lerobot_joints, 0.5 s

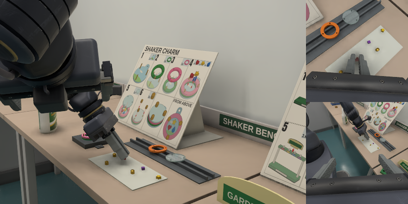R joints 3 -12 -7 143 51 52 55, 279 -92 266, 25 82 -51, 96 -25 8, 110. L joints 42 42 26 118 43 -5 73, 484 236 30, 49 -31 -81, -54 -84 0, 9. Torso joints 456. Camera 200 -570 370, 40 89 -23, 91 -41 1
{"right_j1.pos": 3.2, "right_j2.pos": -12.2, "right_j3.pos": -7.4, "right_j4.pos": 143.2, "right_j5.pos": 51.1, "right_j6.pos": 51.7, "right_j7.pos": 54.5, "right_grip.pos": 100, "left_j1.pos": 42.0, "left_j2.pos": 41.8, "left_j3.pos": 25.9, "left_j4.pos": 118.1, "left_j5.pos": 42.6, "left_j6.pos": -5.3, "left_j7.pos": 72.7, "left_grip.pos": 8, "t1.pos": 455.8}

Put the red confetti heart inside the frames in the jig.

{"right_j1.pos": 3.2, "right_j2.pos": -12.2, "right_j3.pos": -7.4, "right_j4.pos": 143.2, "right_j5.pos": 51.1, "right_j6.pos": 51.7, "right_j7.pos": 54.5, "right_grip.pos": 100, "left_j1.pos": 32.0, "left_j2.pos": 40.7, "left_j3.pos": 10.3, "left_j4.pos": 108.9, "left_j5.pos": 33.4, "left_j6.pos": 19.3, "left_j7.pos": 66.4, "left_grip.pos": 6, "t1.pos": 455.8}
